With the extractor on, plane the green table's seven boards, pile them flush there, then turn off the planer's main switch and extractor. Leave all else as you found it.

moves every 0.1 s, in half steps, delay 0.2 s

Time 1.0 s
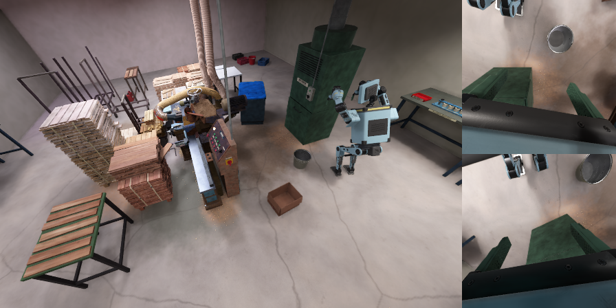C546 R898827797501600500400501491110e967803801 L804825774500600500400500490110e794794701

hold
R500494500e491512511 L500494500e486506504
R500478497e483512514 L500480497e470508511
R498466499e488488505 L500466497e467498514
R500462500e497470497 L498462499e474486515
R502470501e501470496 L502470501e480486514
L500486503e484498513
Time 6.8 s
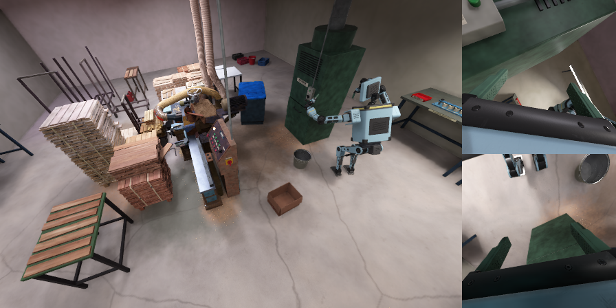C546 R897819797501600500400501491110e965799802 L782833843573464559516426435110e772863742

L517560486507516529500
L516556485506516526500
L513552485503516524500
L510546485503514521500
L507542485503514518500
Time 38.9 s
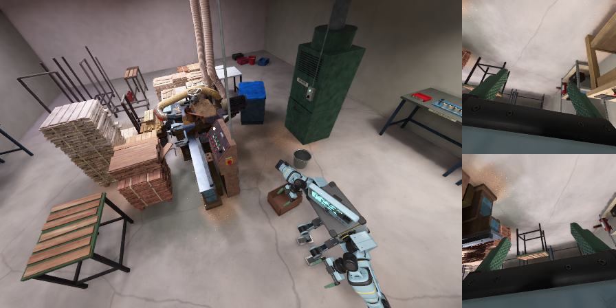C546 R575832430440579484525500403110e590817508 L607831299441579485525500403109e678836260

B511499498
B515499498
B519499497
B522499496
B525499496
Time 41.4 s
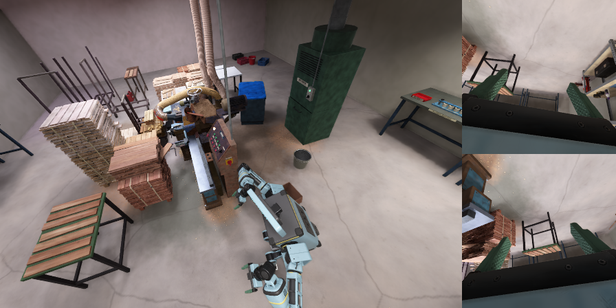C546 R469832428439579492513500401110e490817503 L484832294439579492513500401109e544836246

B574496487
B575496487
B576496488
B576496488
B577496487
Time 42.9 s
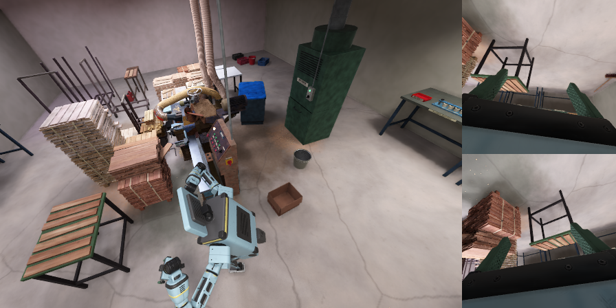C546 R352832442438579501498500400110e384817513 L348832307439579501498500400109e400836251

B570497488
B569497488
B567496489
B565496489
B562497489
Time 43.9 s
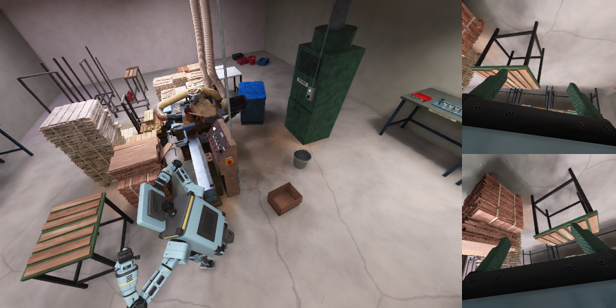C546 R286832457439579506490500401110e325817526 L270832323439579506490500401109e319836263

B548498492
B545497492
B542498493
B540498493
B536498494
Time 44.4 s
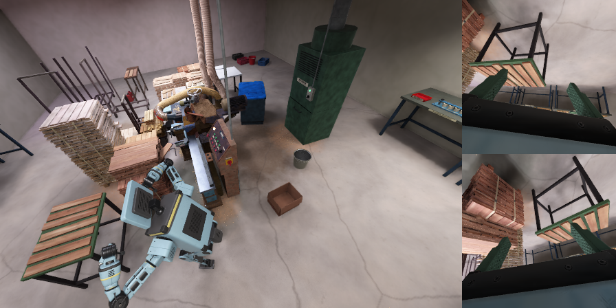C546 R262832464439579508487500401110e304817531 L242832331439579508487500401109e290836269

B533498495
B530499495
B526499495
B522499496
B519499497
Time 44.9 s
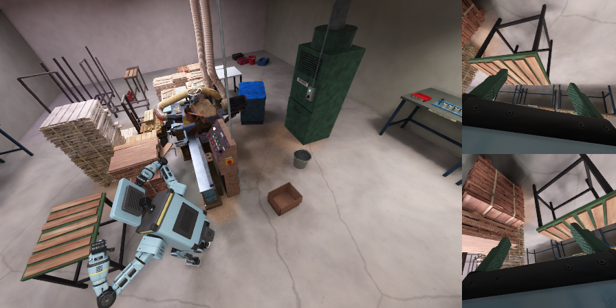C546 R245832470439579509485500401110e289817536 L222832337439579510485500401109e270836274

B516500497
B513500498
B509500499
B506499499
hold
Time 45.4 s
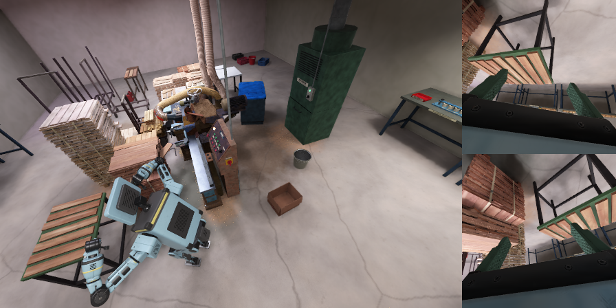C546 R237832472439579510484500401110e282817537 L213832340439579510484500401109e261836276

hold
hold
hold
hold
hold
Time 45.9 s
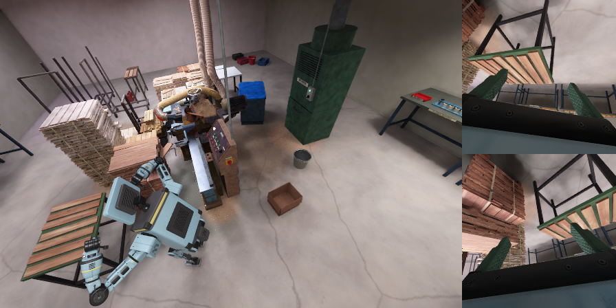C546 R236832473439579510484500401110e282817538 L212831340439579510483500401109e260836276

B502499501
B507497504
B514495507
B521492511
B528489514
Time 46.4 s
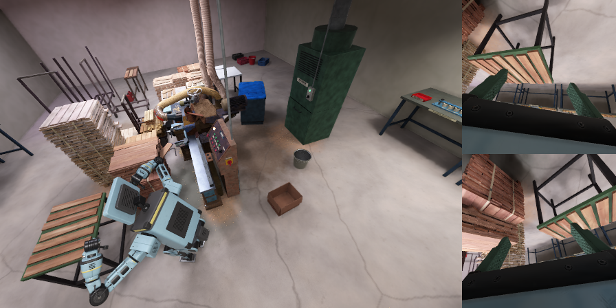C546 R234831473439579510485500401110e278817539 L211831340439579510485500401109e259836277

B535486518
B541484521
B547482524
B551480526
B556479529
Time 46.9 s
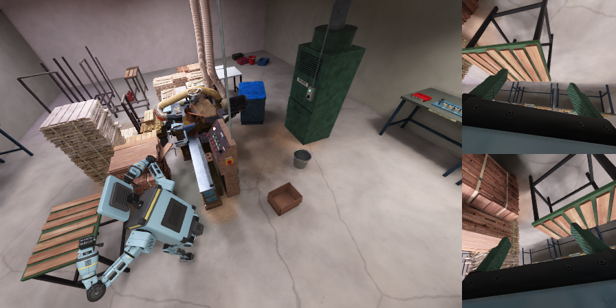C546 R211832477438579505492500400110e251817545 L197831342439579505491500400109e250836282

B559478531
B562477532
B565476533
B567475534
B568475535
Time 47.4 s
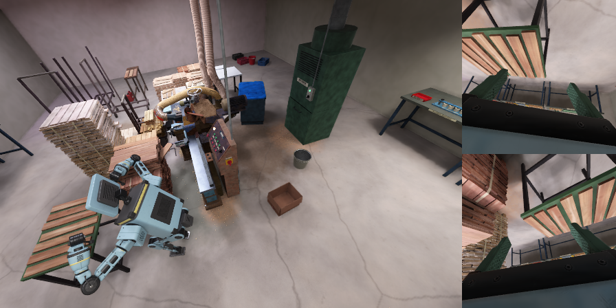C546 R172832478438579498503500400110e204817551 L175831343438579498503500400109e234836290

B568475535
B567475534
B566475534
B563476533
B560477531
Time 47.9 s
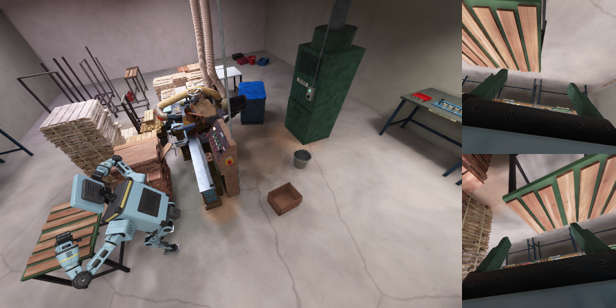C546 R130832475439579490516500401110e152817551 L149831341439579490516500401109e216836296

B557479529
B553481527
B548482525
B542483522
B536486518
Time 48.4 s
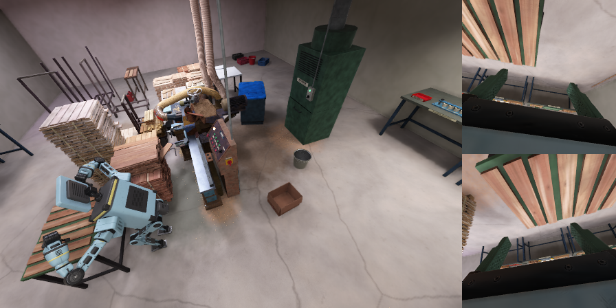C546 R095832467441579484527500404110e109817546 L129832337441579484527500404109e200836299

B529489515
B523491512
B516493509
B509496505
hold
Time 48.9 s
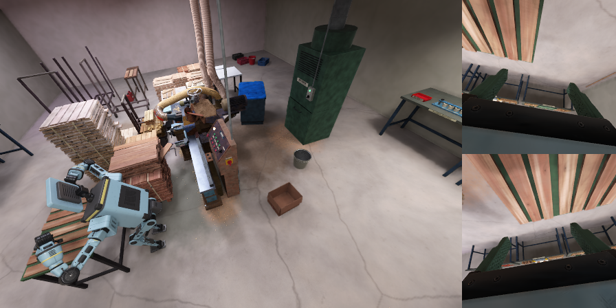C546 R078832463442579480532500405110e088817542 L119832334442579481532500405109e192836300

hold
hold
hold
hold
R480520499501500498482 L483516514501500498482
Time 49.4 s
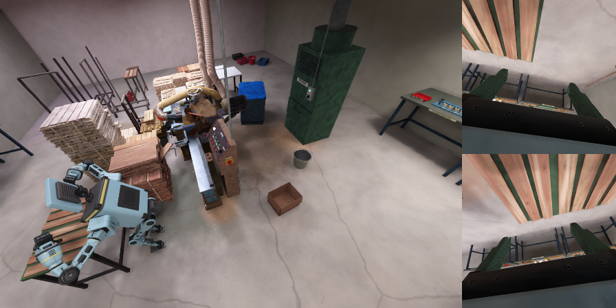C546 R078832462442579480532500405110e087817541 L119831334442579480532500405109e192836300

R460542495502498494500 L463536529501500496500
R439562495502498491500 L443552543501500496500e444502507
R429572495502498491500 L435560552502500494500e438498511
R427576493502498491500 L435560552502500494500e432502513
R428576492502498491500 L435562552502500494500e422514521
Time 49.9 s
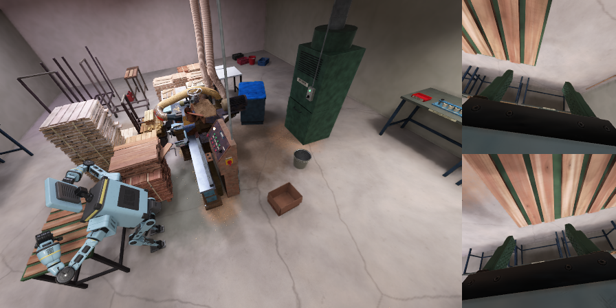C546 R066844461446582481533500406092e085825543 L108842343445581481532500405091e181837302

R427576493505498491500 L433562554502500494500
R424576493505498491500 L433562554502500494500
R426578492502498491500 L432564552502500494500
R428574492502498491500e491532489 L432562552502500494500
R428574492502498491500e488526480 L433562554502500494500
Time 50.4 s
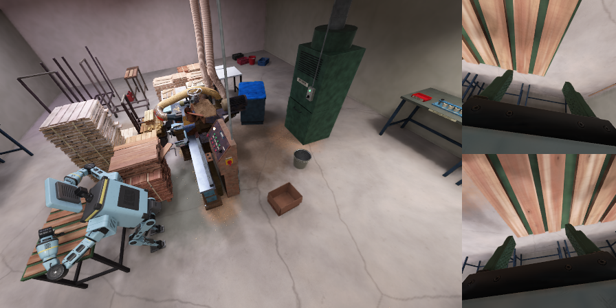C546 R046864460454587483535500406092e083837542 L090859357450585483533500405091e160842309

R430570493502498491500e488524480 L433562554502498494500
R443560493502498494500 L433562554502500494500
R457544495501498496500 L433562554502500494500
R477520496 L435560552503500497500
R493508499500500500500 L435562552503500497500
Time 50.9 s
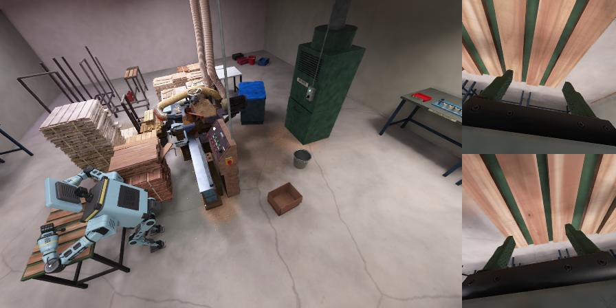C546 R029881458461591484536500407092e080843537 L072876371455588484533500406091e141849321

R500500500 L433562554502500494500
L436558551502500494500
L447548541503500497500
L461534530501500498500
L480518514501500498500
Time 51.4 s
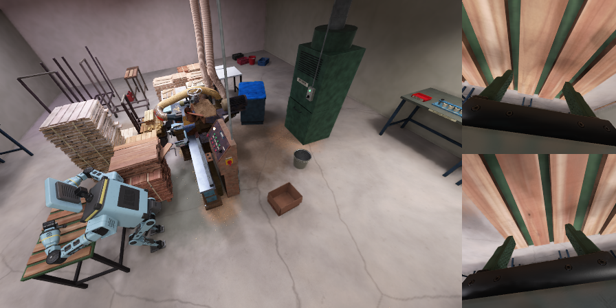C546 R028882458461591485536500407092e080844537 L055892385460590485534500406091e129855336

hold
L500500500
hold
L500502500501500498500
L503512500503500490500
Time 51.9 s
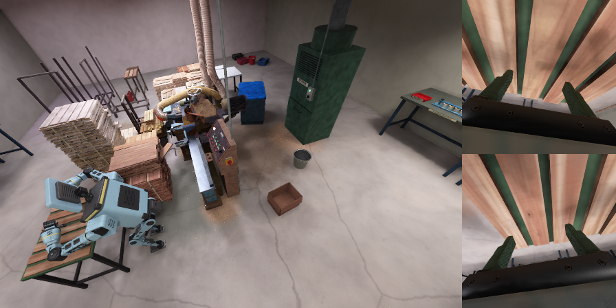C546 R029882458461591484536500407092e080844537 L053894387460591486534500406091e127856339

L504526501507500480500
L506538502510502472500
L509546502513502466500
L512548502513500463500
L510546501513500466500
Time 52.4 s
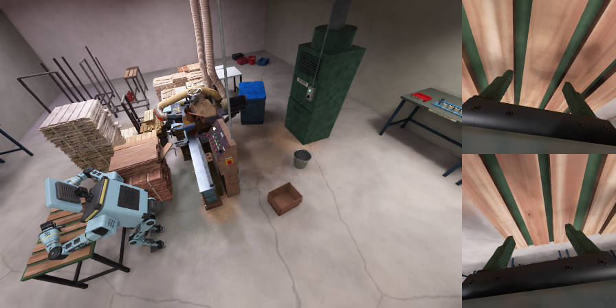C546 R029882458461591484536500407092e080844537 L054902387479598493533500406091e125858343

L507544501509502474500
L504542501506502484500
L502544501501500493500
L500540500
L500524500500500500500
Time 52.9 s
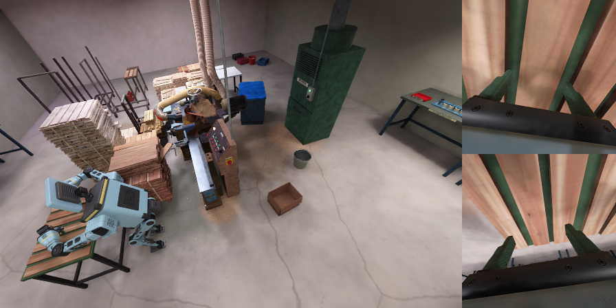C546 R029882458461591484536500407092e080844537 L056914387500600500533500405091e123862349

hold
hold
L500500500500500500460
L500500500500500500460
L500500500500500500460
L500500500500500500460
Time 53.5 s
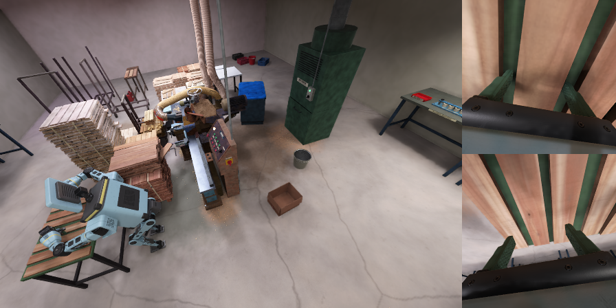C546 R029882458461591484536500407092e080844537 L056917387500600500533500405085e123864349

L500494500500500500490
L500472500500500500490
L500446497500500500490
L504422485
R503500497500500500504 L512412468
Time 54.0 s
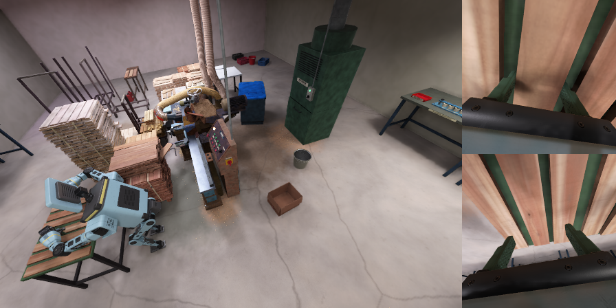C546 R028882458461591484536500407092e080844537 L056914387500600500533500405075e123861349

R509504477 L519422443
R518510455 L526440425
R526516435 L531456414
R532520422e479502438 L531462408
R536522415 L531466408e547470438
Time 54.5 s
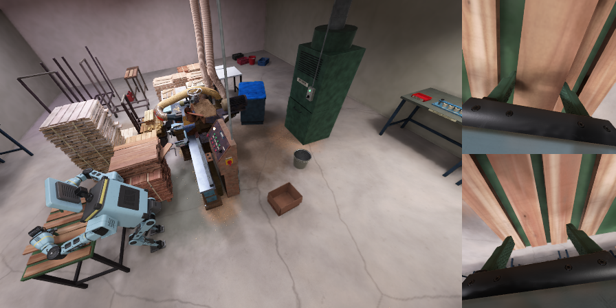C546 R031884452461591484536500407096e077845530 L061895374500600500532500405075e129853336

R534520413 L532468409
R534522413 L531468411
R533520415 L530468415
R534520416e493506421 L525472430e538478464
R533518421500502500500e497502424 L517480449e532474475
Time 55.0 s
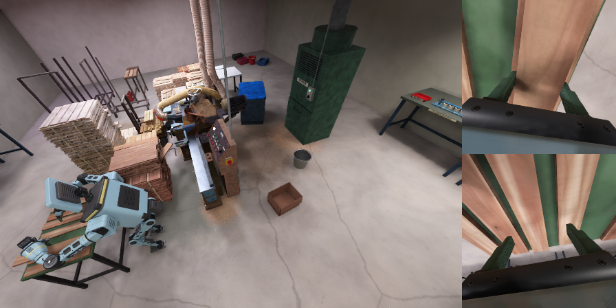C546 R040889428461591485536500407096e073847511 L069886349501600500532500405075e140847322

R526514435 L509490474499500502500e517482486
R519512456
R509506477 L500498500500500500500
hold
hold
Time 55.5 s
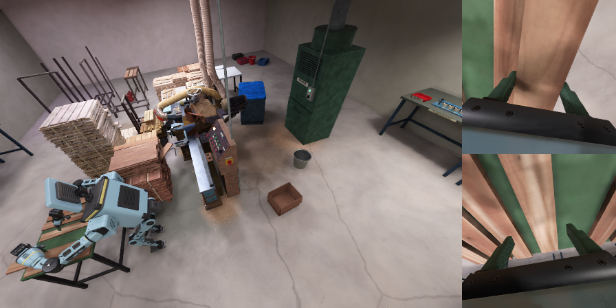C546 R047894411461591485535500406096e073848496 L072883340500600500533500405075e145844318

L500498503
R502502501501498498500 L502498501500498500500
R503514503503498490500 L514496499500490500500
R506528502507500480500 L529494496500480500500
R510538503510500472500 L541492495500472500500
